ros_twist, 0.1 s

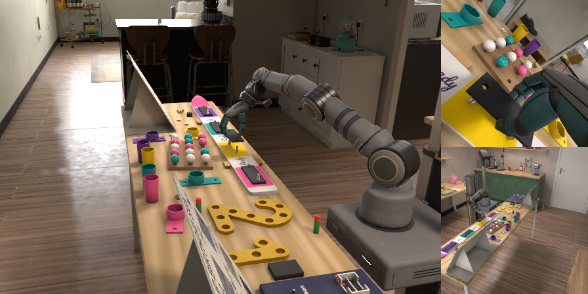R 336 -509 74, 2 0 -100, 100 0 2, 37, tips 13 14 104, 18 64 105, 4 64 105. Base. Camera 761 880 589, -25 -90 -36, -97 26 2

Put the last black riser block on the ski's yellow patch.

twist: {linear: {x: 0.000, y: 0.000, z: 0.000}, angular: {x: 0.00, y: 0.00, z: 0.00}}
gripper: {position: 0.023}
thumb: {thumb_x: 0.000, thumb_y: 0.000, thumb_z: 0.000}
index: {index_x: 0.000, index_y: 0.000, index_z: 0.000}
middle: {middle_x: 0.000, middle_y: 0.000, middle_z: 0.000}
cmd_vel: {linear: {x: 0.000, y: 0.000}, angular: {z: 0.00}}
